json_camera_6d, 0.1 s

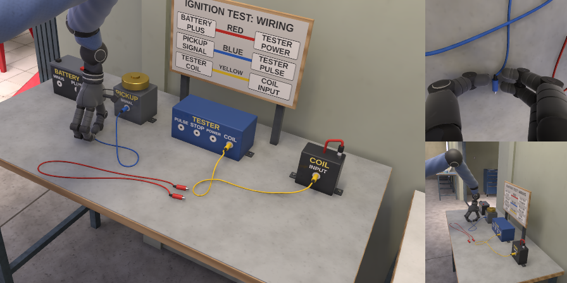R -376 -17 1381, -14 90 40, -26 36 -90, 19, tips 0 -22 158, 15 19 159, -15 19 160. Base. Camera 778, 8 -83 -55
{"arm": {"position": [-0.376, -0.017, 1.381], "rotation": [0.955, 0.234, -0.183, -0.260, 0.360, -0.896], "gripper": 0.019, "thumb": [0.000, -0.022, 0.158], "index": [0.015, 0.019, 0.159], "middle": [-0.015, 0.019, 0.160]}, "base": [0.000, 0.000, 0.000]}

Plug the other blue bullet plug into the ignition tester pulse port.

{"arm": {"position": [-0.376, -0.017, 1.381], "rotation": [0.955, 0.234, -0.182, -0.259, 0.360, -0.896], "gripper": 0.014, "thumb": [0.000, -0.019, 0.157], "index": [0.015, 0.016, 0.158], "middle": [-0.015, 0.016, 0.159]}, "base": [0.000, 0.000, 0.000]}
